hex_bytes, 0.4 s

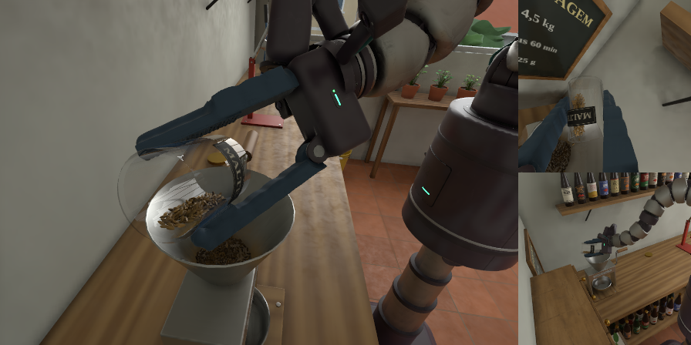R -79 117 195, -85 28 -44, -48 -76 44, 69. Camera 1431, 3 56 83, 100 -5 0

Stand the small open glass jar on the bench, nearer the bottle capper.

7D980E81E8857A18B77CD
